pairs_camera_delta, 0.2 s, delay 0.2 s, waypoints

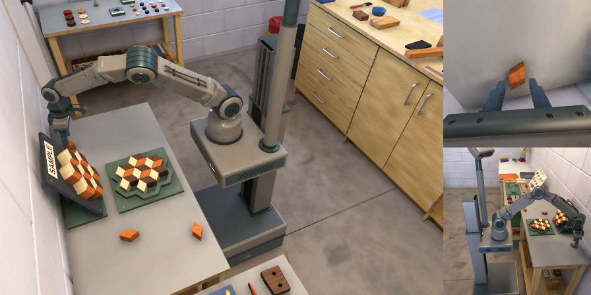R -614 -38 1343, -14 72 68, 22 69 -69, 42. Base. Camera 993, 2 -70 -71

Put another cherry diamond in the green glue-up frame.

position x=+0 y=+12 z=+12 | base forward=+0 left=+0 turn_left=+0.0
